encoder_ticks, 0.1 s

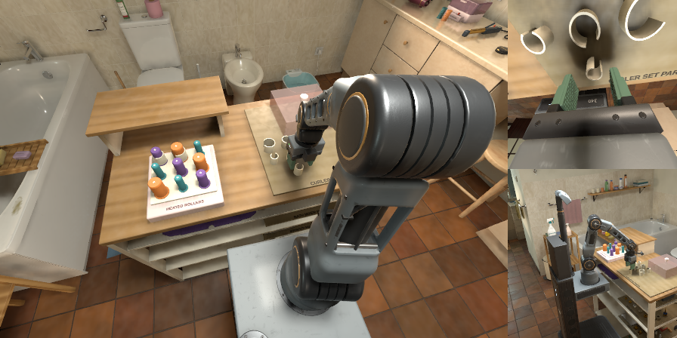R joints 14 6 128 0 46 -16, 384 -80 75, -1 1 -100, 3 -100 -1, 53. Torso joints 443. Base. Camera 11 151 620, 56 -12 -82, -20 -98 0
2207,2121,3508,2053,2569,1863,53,443,0,0,2048

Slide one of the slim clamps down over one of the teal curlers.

2212,2122,3512,2054,2559,1863,53,443,0,0,2048
